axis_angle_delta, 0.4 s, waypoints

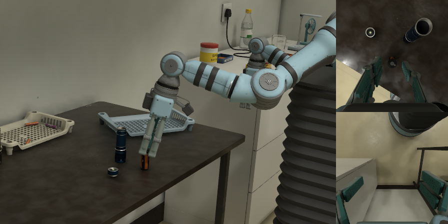R 454 -212 753, 0 0 -100, 0 100 0, 120. L 429 551 804, 20 13 -97, 55 -83 0, 48. Camera -329 1736 1314, 49 -82 -28, -85 -52 6

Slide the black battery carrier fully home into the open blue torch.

right position: 0.0 0.0 0.0; gripper: 12.0
left position: 0.1 0.0 -0.5; rotation: 0.21 -0.08 0.97 0.6
